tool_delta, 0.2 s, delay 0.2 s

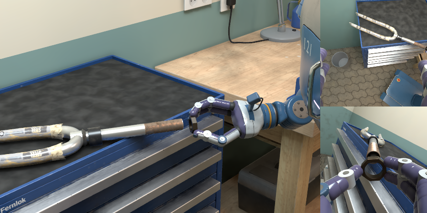R 74 496 961, -98 0 -21, -19 -49 85, 29, tips 0 -24 145, 12 22 146, -12 22 145. L -162 57 525, -34 74 58, 84 -4 54, 126, tips 0 75 145, 12 -74 147, -12 -74 147. Camera 1474, -1 42 91, 100 2 0

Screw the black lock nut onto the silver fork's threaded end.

R509501514500499501485t500514496i500487495m500492498 L500500500
